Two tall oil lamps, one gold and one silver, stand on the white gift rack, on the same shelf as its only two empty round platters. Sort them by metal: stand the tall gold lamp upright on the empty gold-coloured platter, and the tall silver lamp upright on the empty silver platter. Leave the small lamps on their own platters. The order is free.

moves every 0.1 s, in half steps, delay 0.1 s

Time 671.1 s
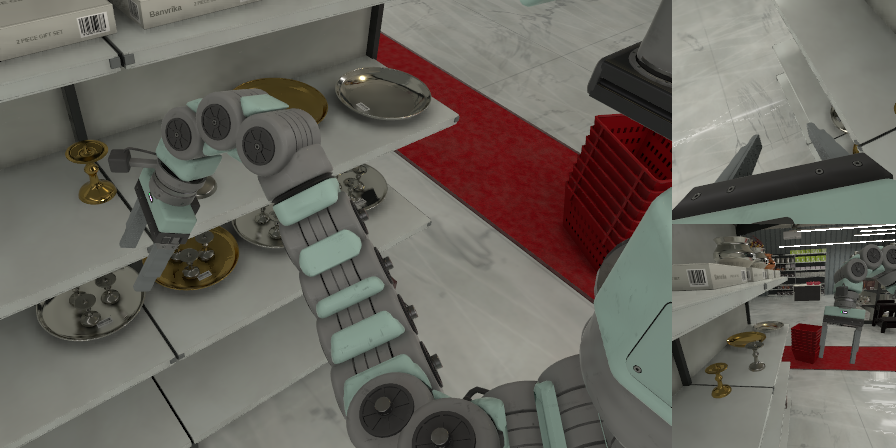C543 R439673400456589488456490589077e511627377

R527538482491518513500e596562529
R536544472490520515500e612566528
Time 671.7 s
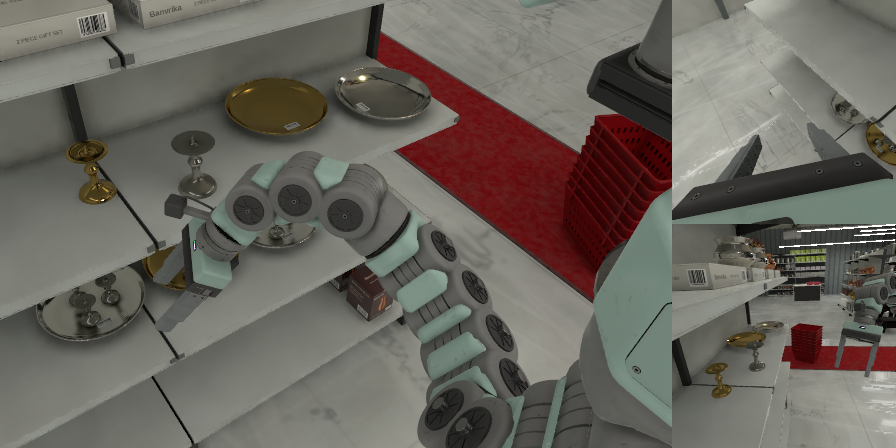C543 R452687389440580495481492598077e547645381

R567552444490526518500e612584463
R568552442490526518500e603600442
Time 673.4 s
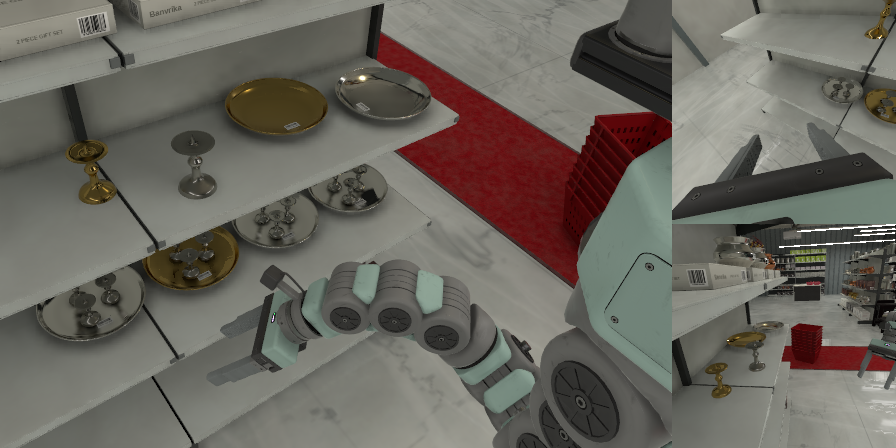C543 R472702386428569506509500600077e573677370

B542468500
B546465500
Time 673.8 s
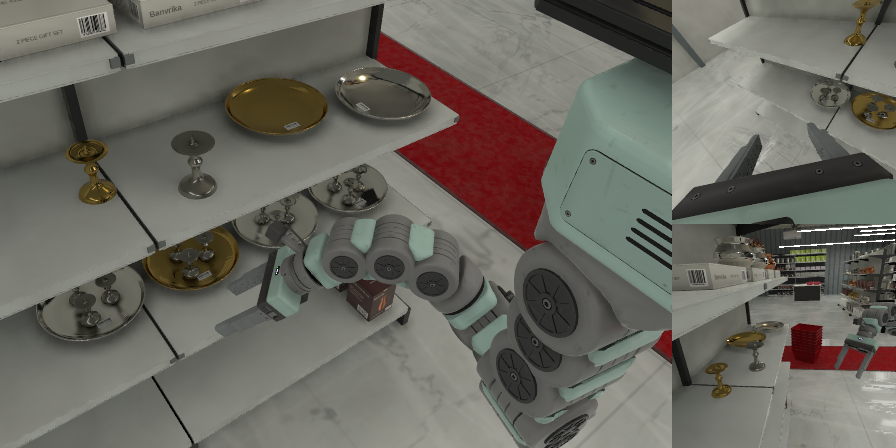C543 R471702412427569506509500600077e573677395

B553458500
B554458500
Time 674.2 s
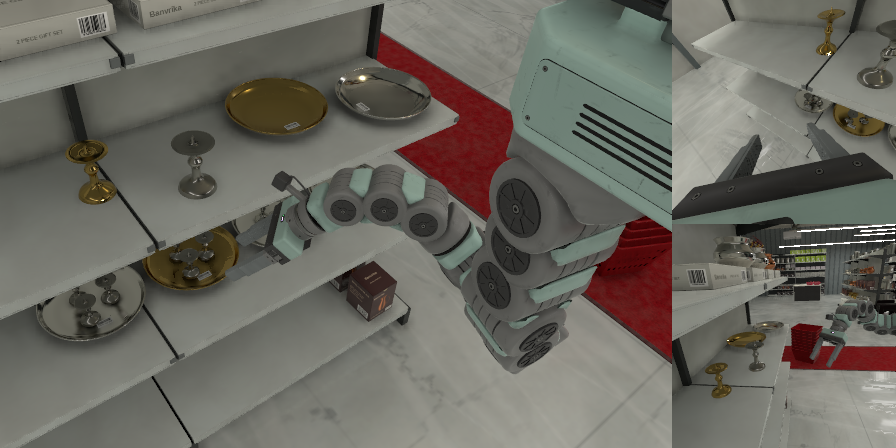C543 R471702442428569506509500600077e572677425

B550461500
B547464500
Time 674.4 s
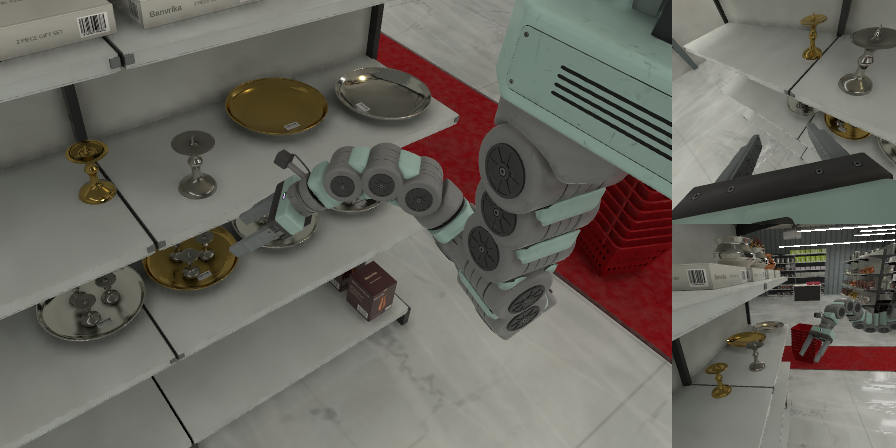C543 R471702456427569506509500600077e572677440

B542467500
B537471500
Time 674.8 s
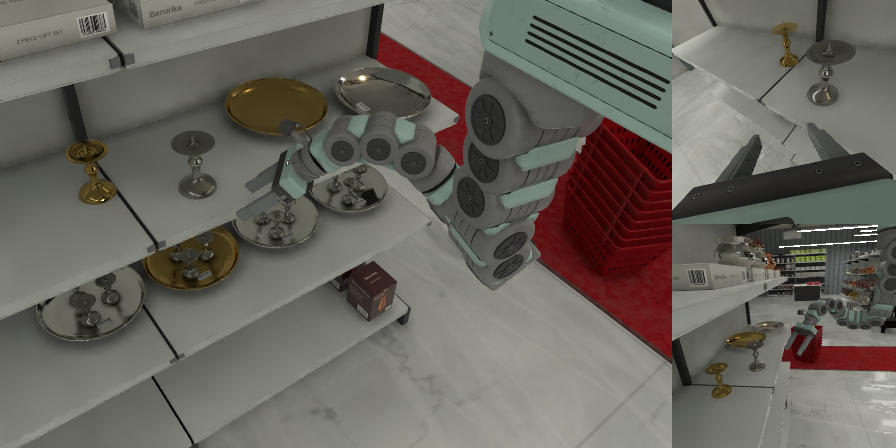C543 R471702478427569506509500600077e572677461

B518486500
B511491500
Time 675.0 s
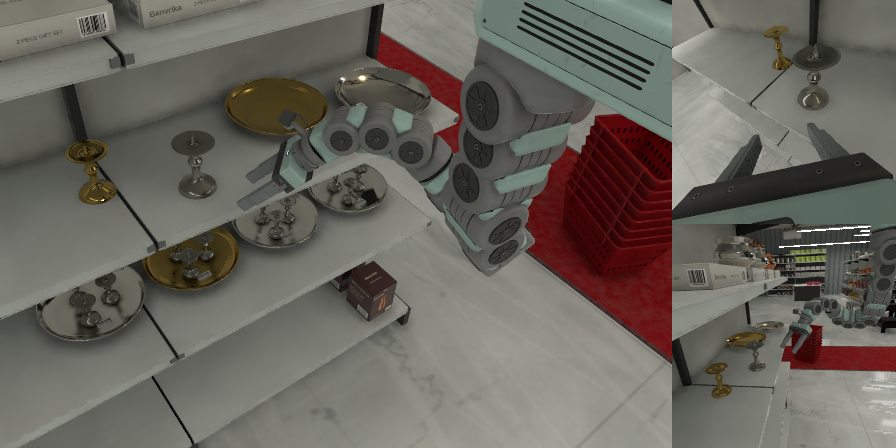C543 R471702483428569506509500600077e572677467

B505496500
hold
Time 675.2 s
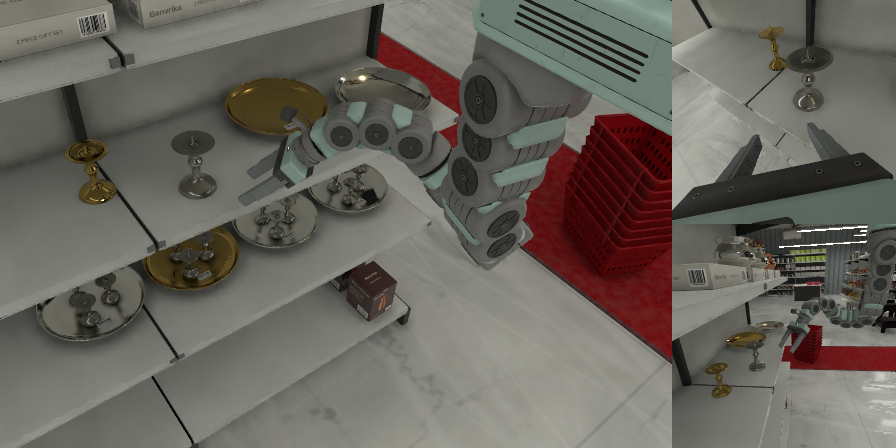C543 R471702485428569506509500600077e572677468

hold
hold
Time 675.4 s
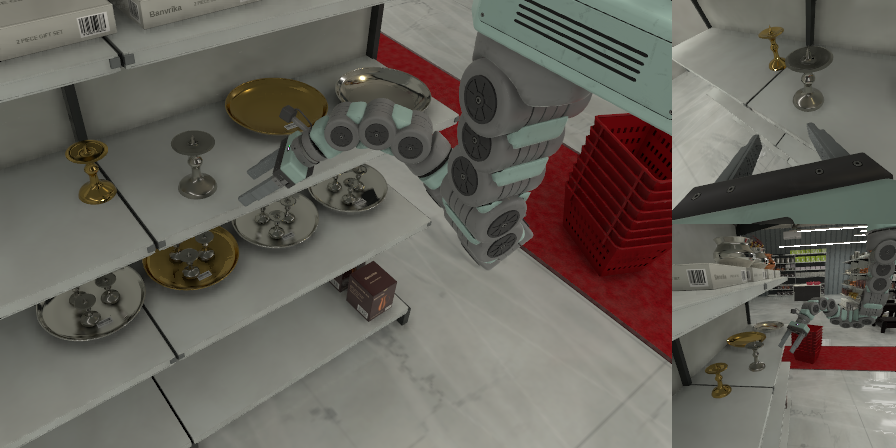C543 R471702484428569506509500600077e572677468

hold
R490502515500502500500e481510499
R477504530500506500500e462520499
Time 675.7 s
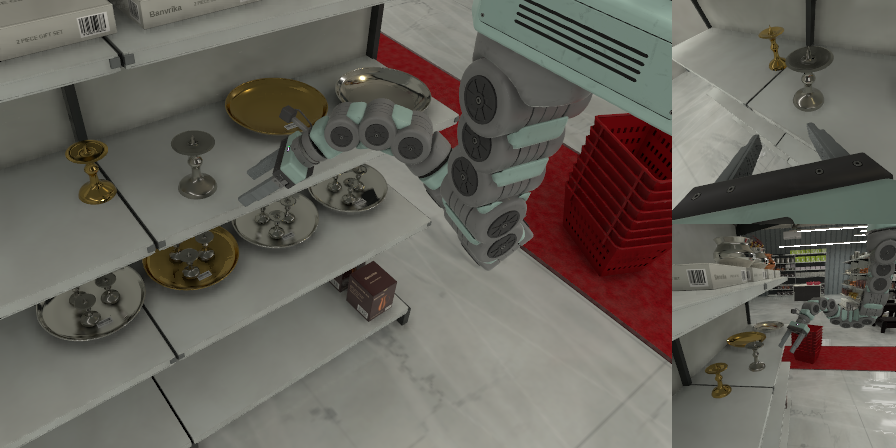C543 R471702485428569507509500600077e571677468

R460506548500510500500e442524499
R454510561500514500500e430524500
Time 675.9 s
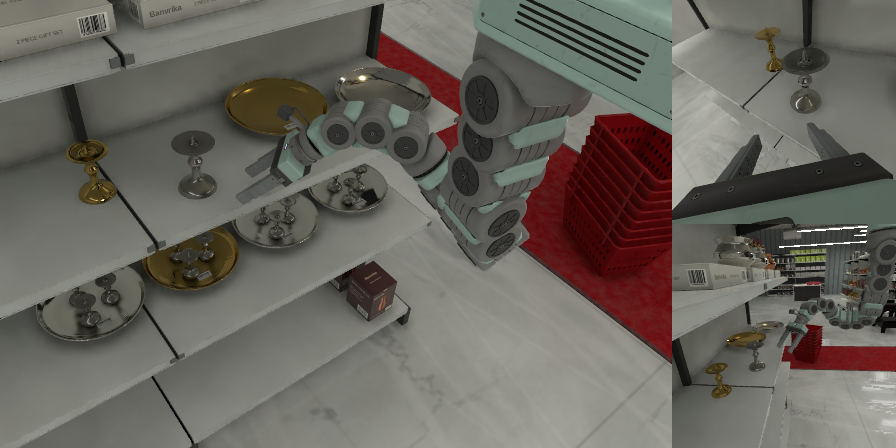C543 R467702489428568508511500599077e565680468

R454512561501514498500e426522498
R461510553501514498500e433516495
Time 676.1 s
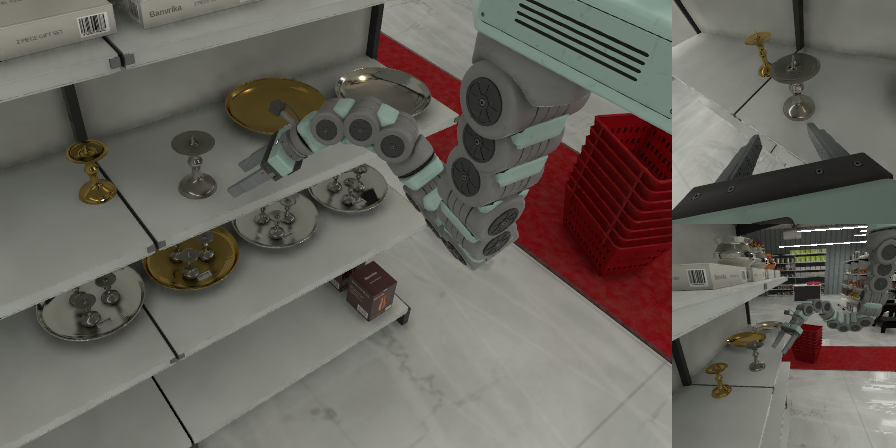C543 R462704495428569511516501599077e557682468

R470506540e450510495
R482502526502508501500e467506495
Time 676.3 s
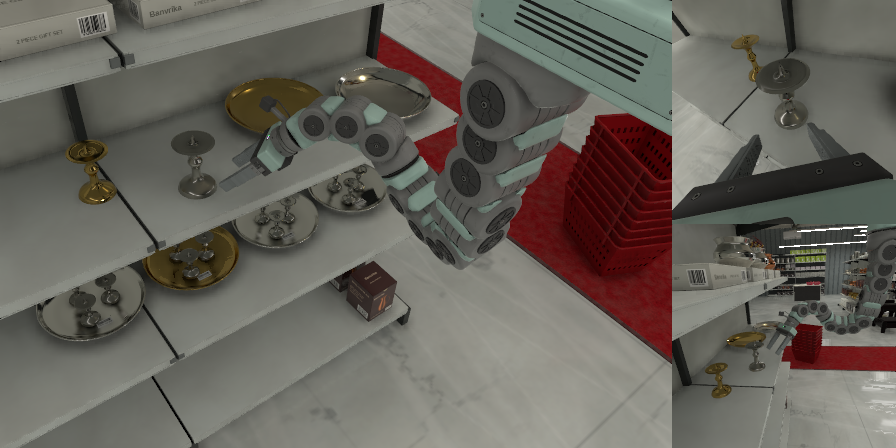C543 R458705500429569514520501598077e551684468

R491500513
hold
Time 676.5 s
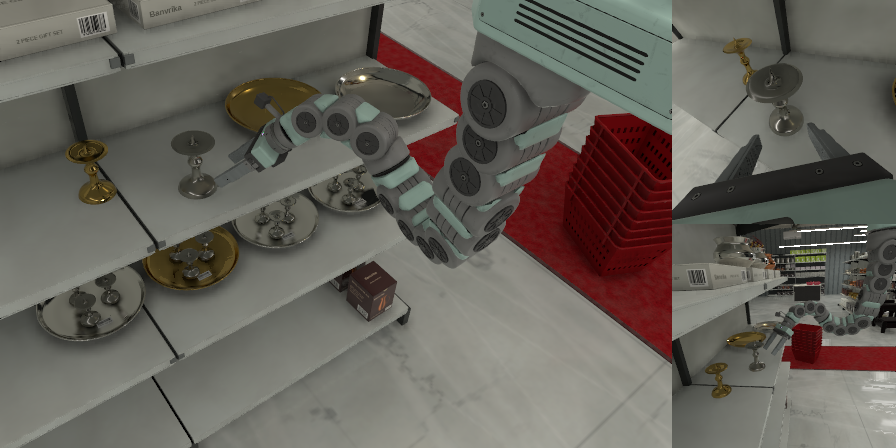C543 R457705503429569516522501597077e549684467

hold
hold
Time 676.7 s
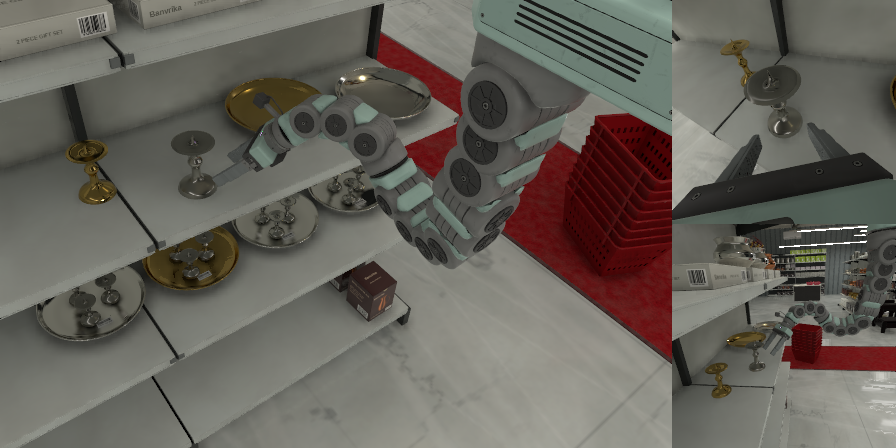C543 R456705503429569516523500597077e549684467

R485504504e479504495
R467510509e455508488
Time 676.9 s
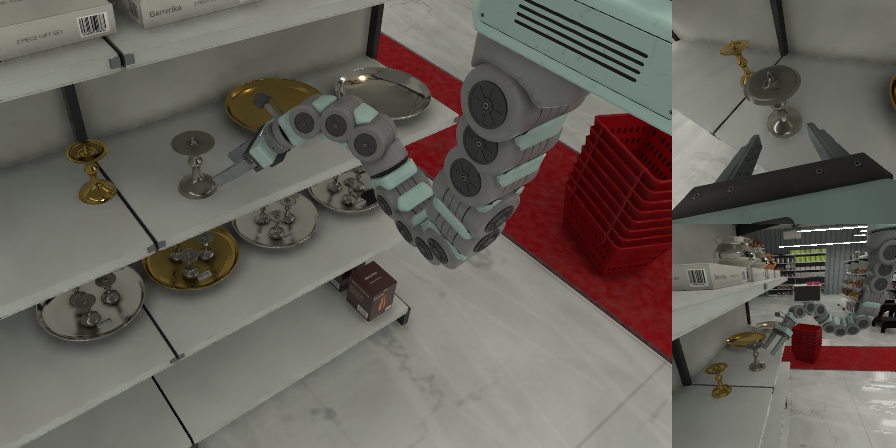C543 R456705503429569516523500597077e548684467

R445514513e436506488
R434520515e424504487
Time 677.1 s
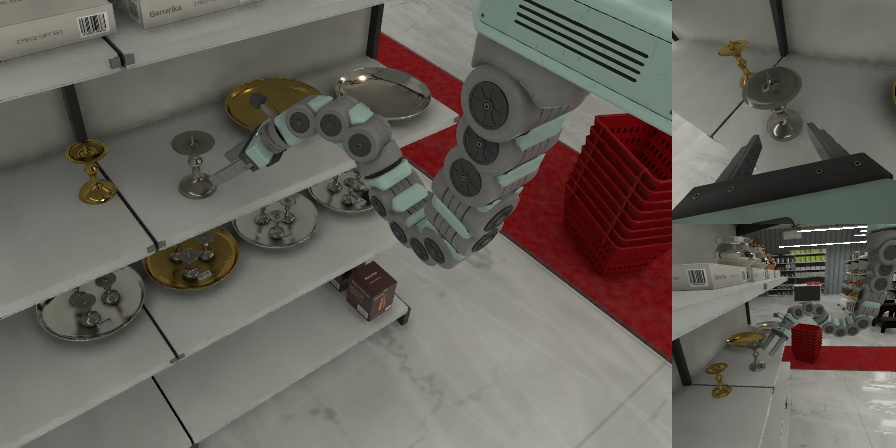C543 R452706504429569516523500597077e541685466

R434516515e427500489
R443514512e445498496
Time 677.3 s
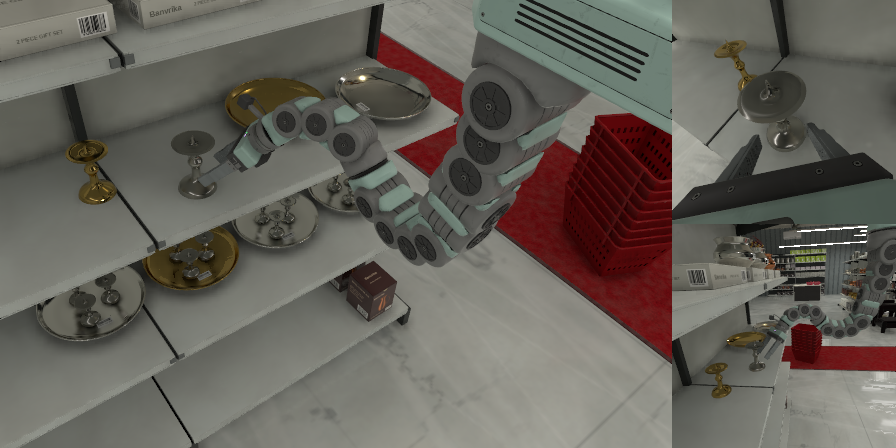C543 R444709506429569516522501597077e533685465

R460512509
R474508506
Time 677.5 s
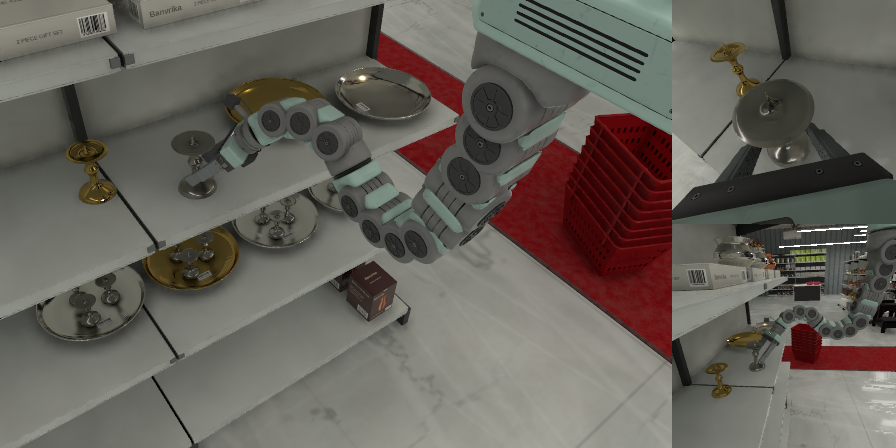C543 R439710507429569516522501597077e529685465

R488502504
R496498502
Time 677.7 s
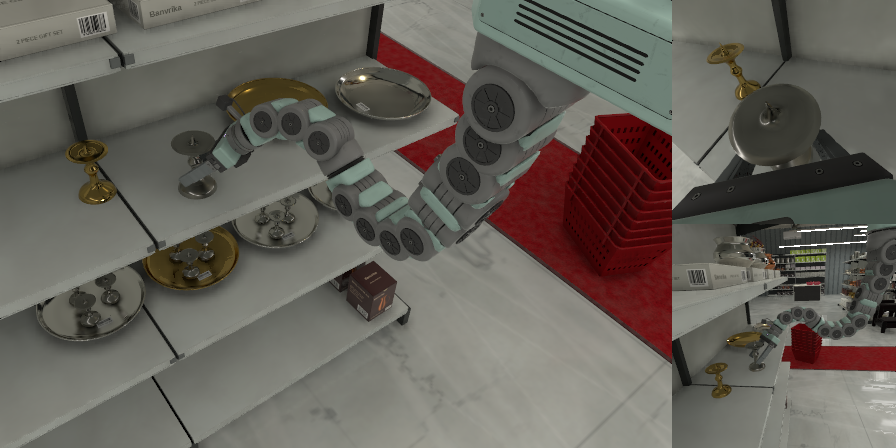C543 R437711507429569516523501597077e528685465

hold
hold
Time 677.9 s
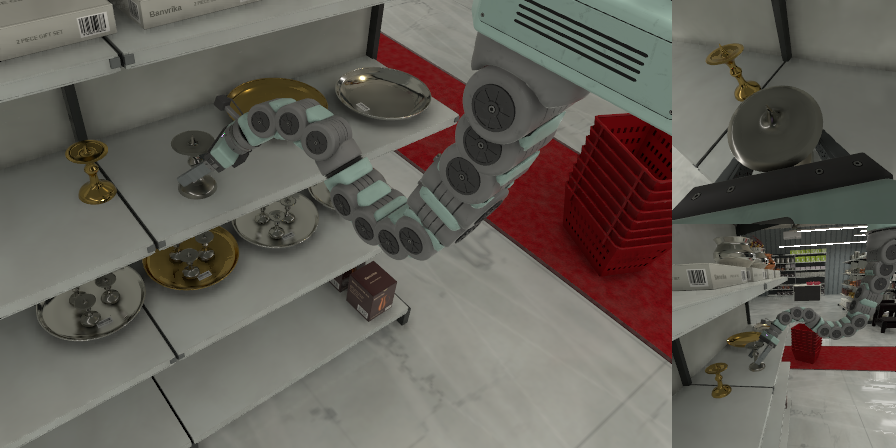C543 R436711508429569516523500597077e528685465

R500500500500500500460
R500500500500500500460
R500500500500500500460
hold
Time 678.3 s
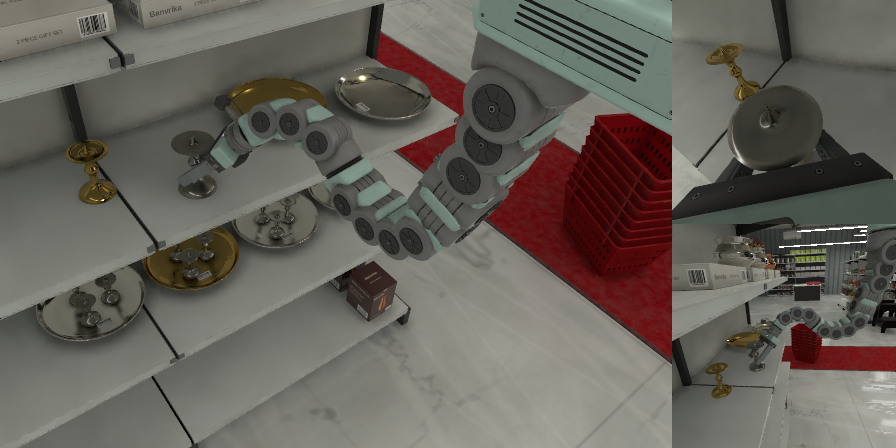C543 R436711507429569516523500597075e528685465

R500500500500500500460
R500500500500500500460
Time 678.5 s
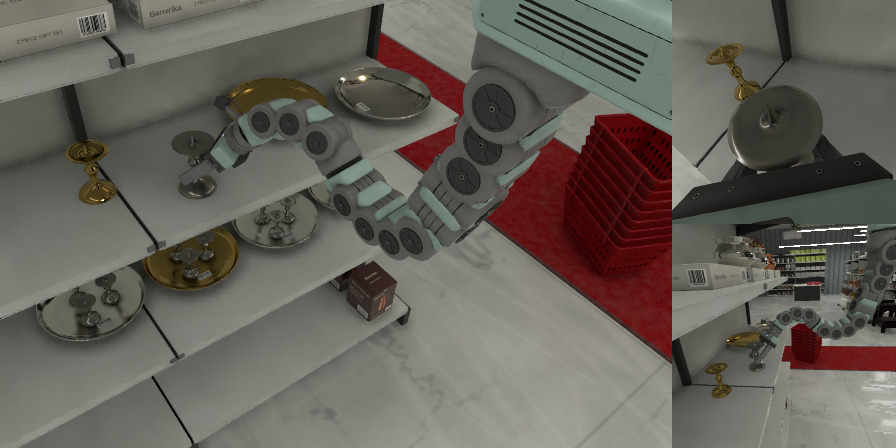C543 R436711507429569516523500597057e528685465

R499500502500500500460
R499498502500500500460
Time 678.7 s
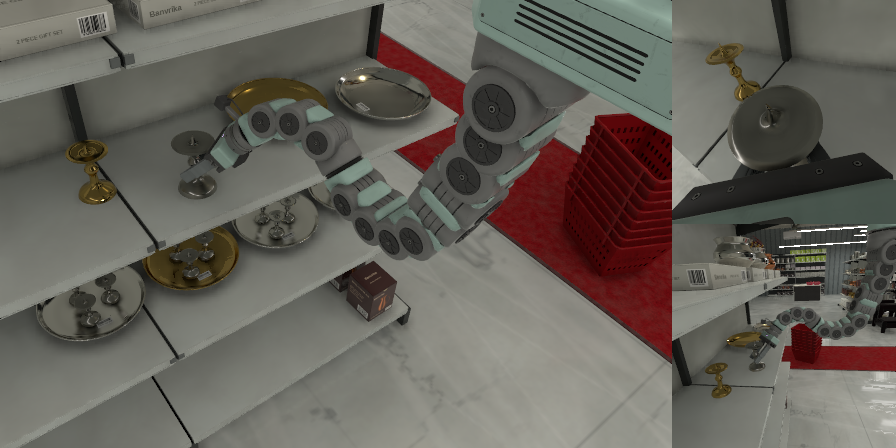C543 R436711508429569516523500597039e528685465

R500498500500500500461
hold
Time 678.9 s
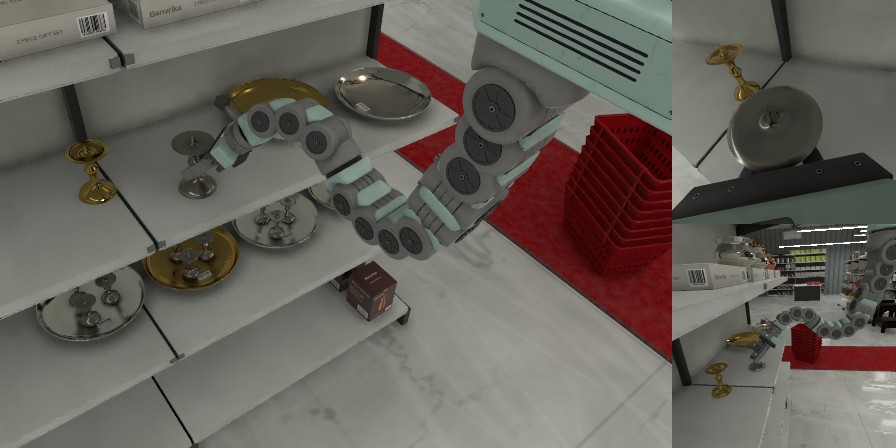C543 R436711508429569516523500597037e528685465

hold
hold
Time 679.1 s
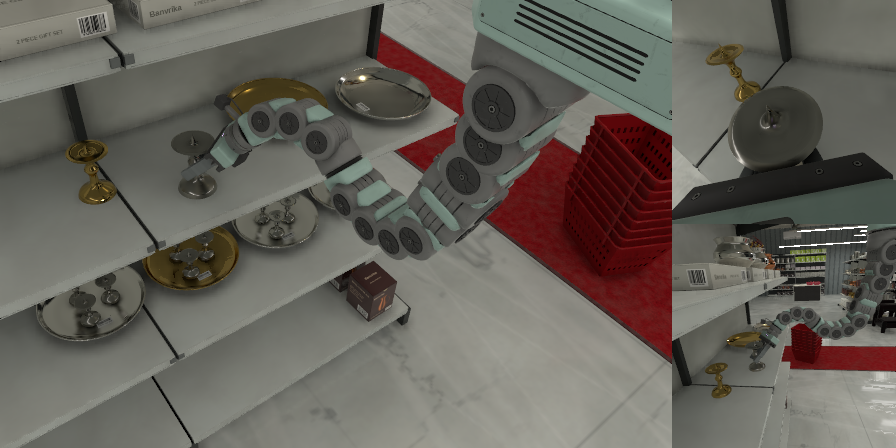C543 R436711508429569516523500597036e528685465

R500492500
R500476500e485490494
R499454502e477480494
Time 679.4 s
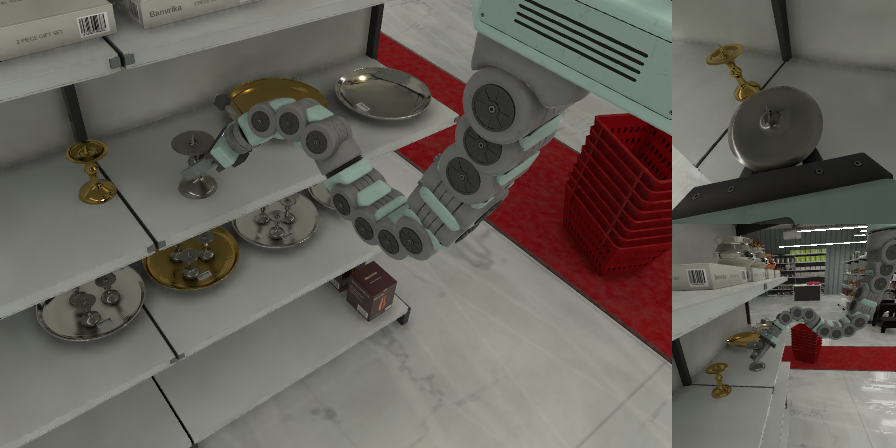C543 R437710508429569516523500597036e527684465

R498442499
R500444500
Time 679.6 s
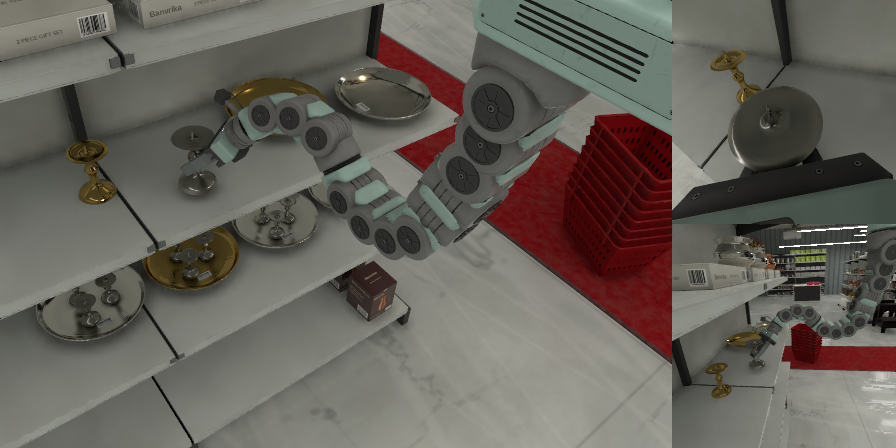C543 R437704508429569517523500597036e524681465

R500458500
R500476500
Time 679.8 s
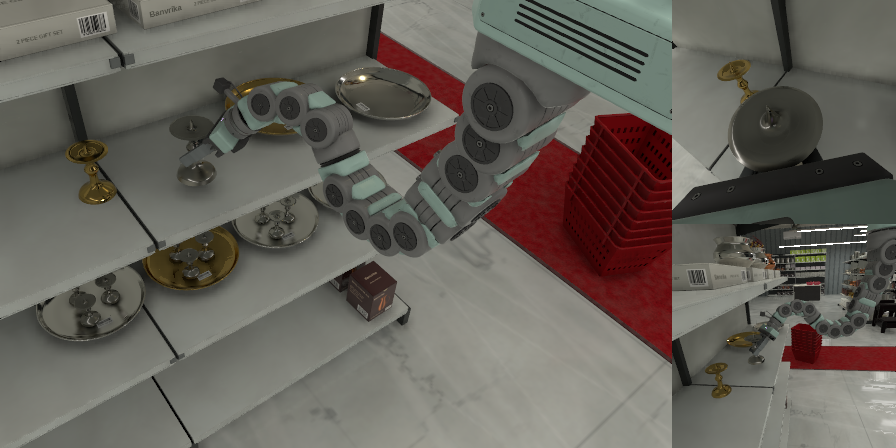C543 R437699507429569516523500597036e523679466

R500488500
hold
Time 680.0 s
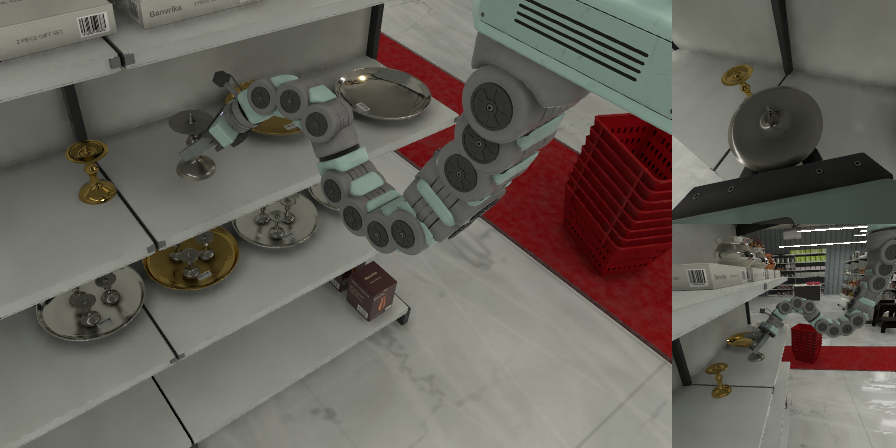C543 R437697508429569516523500597036e522678466

hold
hold
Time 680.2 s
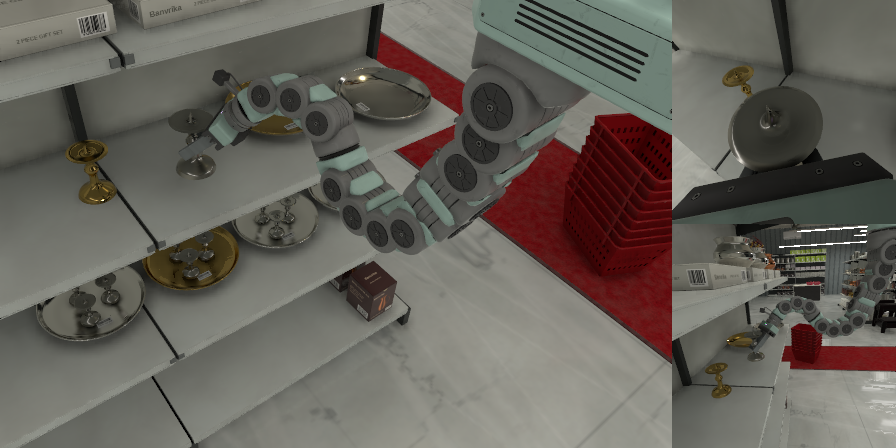C543 R437697508429569516523500597036e522678466

R513500513500502500500
R529500529500506500500
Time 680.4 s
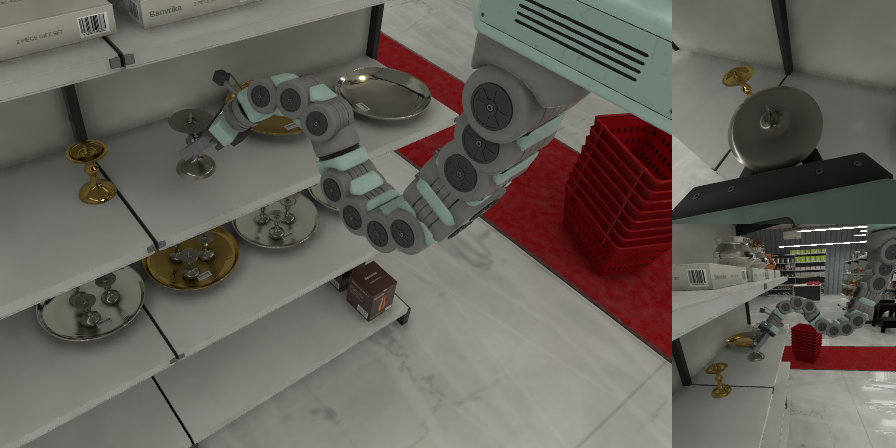C543 R437697508429569517523500597036e523678466

R549498548500510500500
R562498562500514500500e540504523
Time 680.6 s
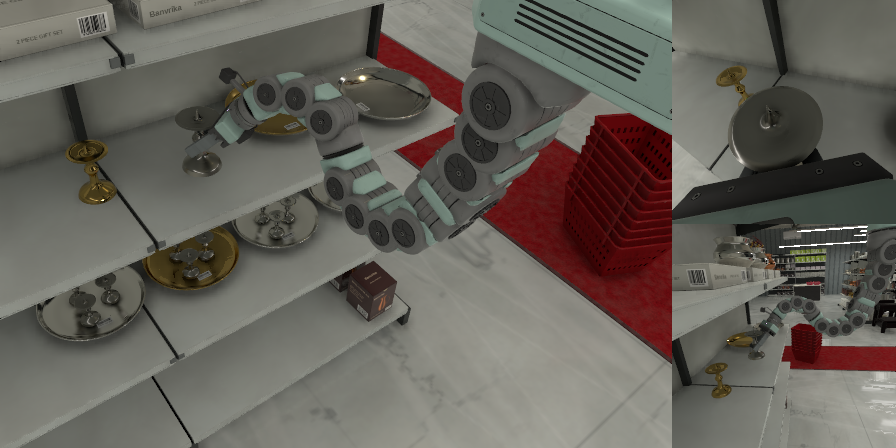C543 R442697513430569519527500596036e526678468

R573500571500516500500e547504530
R576502576500516500500e547502530
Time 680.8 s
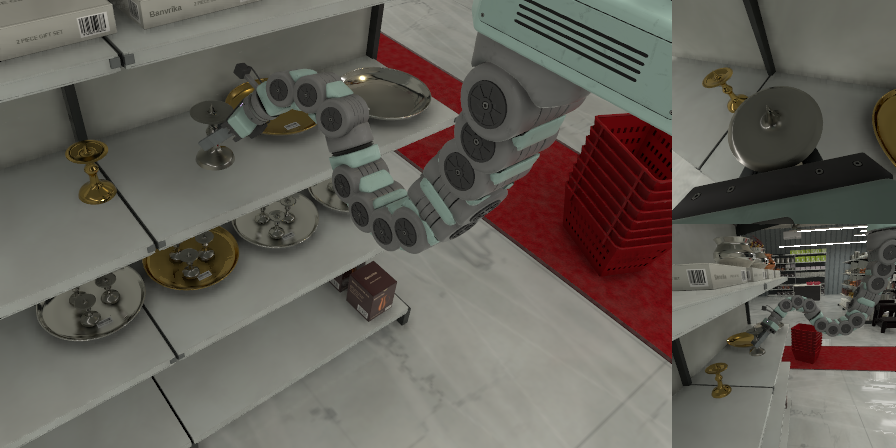C543 R450697521431568523532500595036e531679471

R580500578500518500500e546500529
R578498577500518500500e544498528
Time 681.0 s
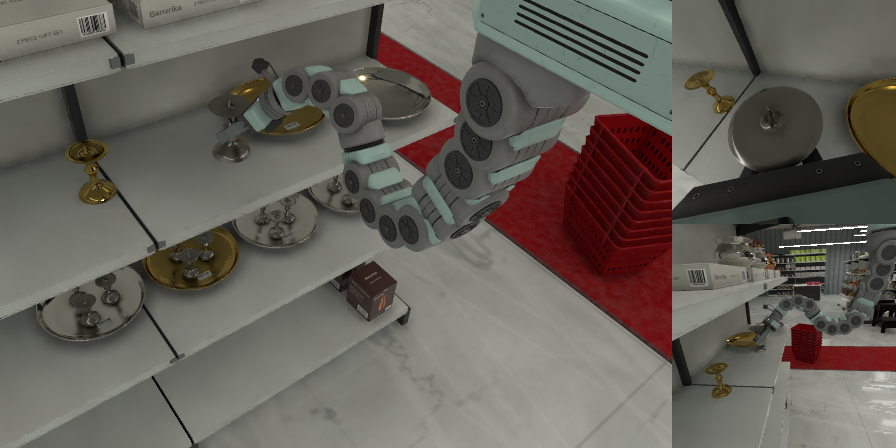C543 R458697529432568528538501592036e536679474

R579498576501518498500e543496529
R580498578501518498500e543496529
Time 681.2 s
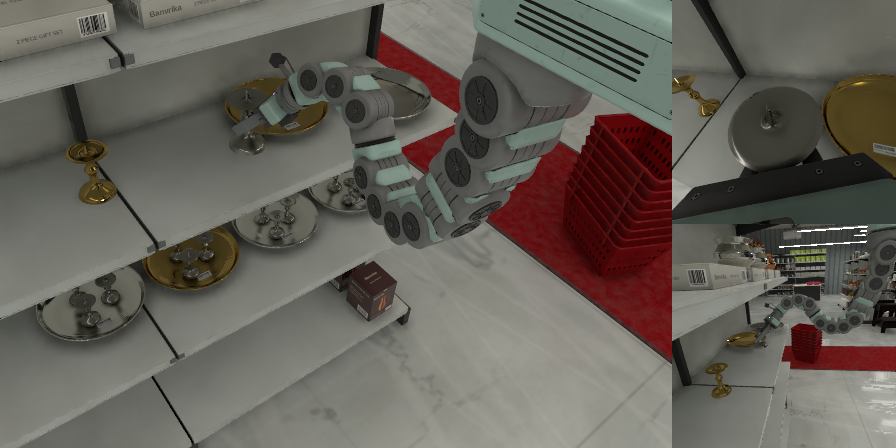C543 R467697537435569532544500590036e540678477

R580500578500518500500e542496531
R580498578500518500500e542494531
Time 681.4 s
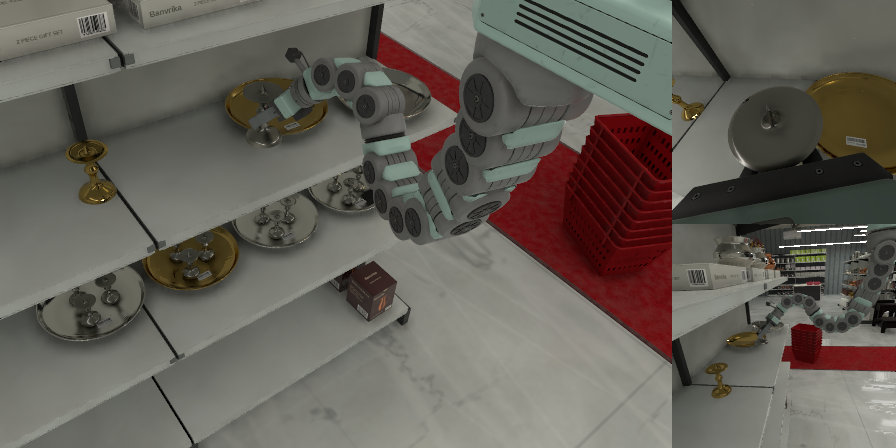C543 R475697546437569536550501587036e545678481

R580496578500518500500e542492531
R580494578503520499500e542490531
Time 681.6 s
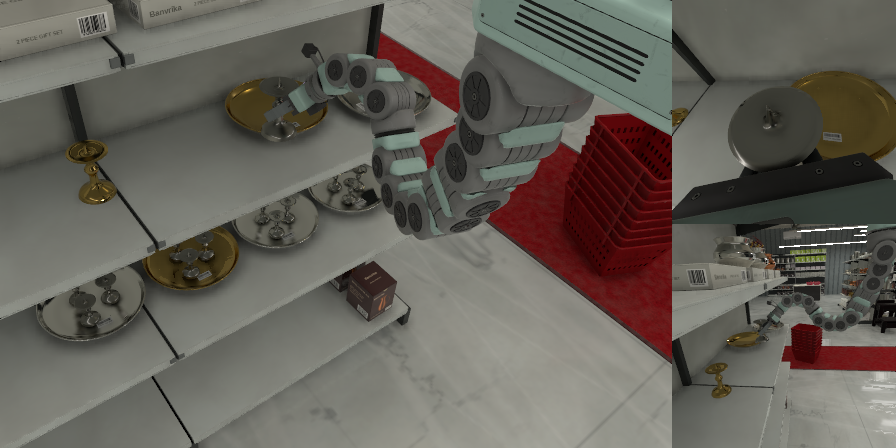C543 R484697554439569540555501583036e549677484

R580496578503520499500
R581498577500518500500
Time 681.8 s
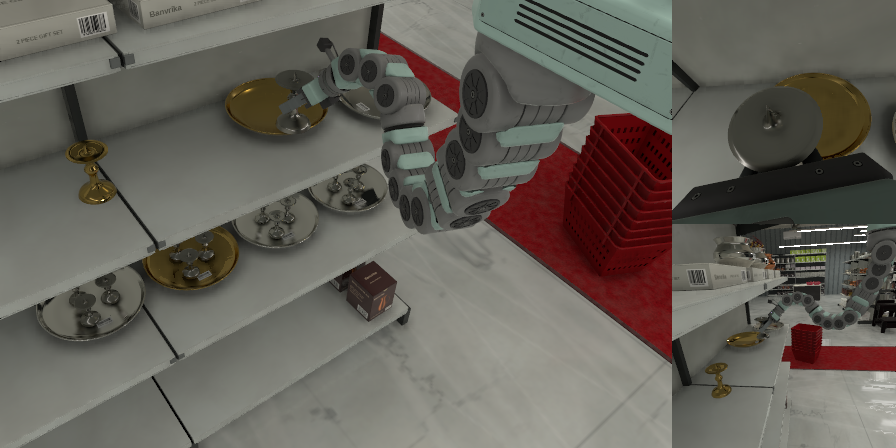C543 R492697562443569545561500579036e554676487

R581498577500518500500
R581498577500518500500
